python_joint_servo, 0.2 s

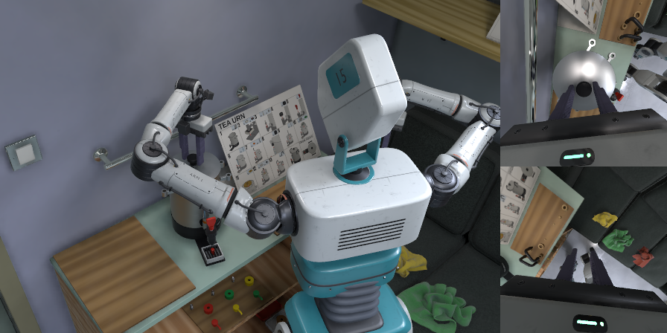R joints 103 58 -82 120 -74 103 -78, 370 -241 289, 0 0 -100, -61 -79 0, 32. L joints 122 54 -114 90 -72 93 168, 483 338 292, 0 0 -100, -71 -71 -1, 46. Torso joints 364. Base. Camera -824 520 1384, 73 -21 -65, -26 -97 1
right.servo_j([1.803, 1.015, -1.426, 2.089, -1.288, 1.802, -1.370])
right.gripper.move(0.032)
left.servo_j([2.134, 0.947, -1.983, 1.573, -1.258, 1.627, 2.926])
left.gripper.move(0.046)
torso.move(0.364)
base.move(0.000, 0.000, 0.000)

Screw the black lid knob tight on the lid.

left.servo_j([2.134, 0.947, -1.982, 1.572, -1.258, 1.628, 2.920])
left.gripper.move(0.025)
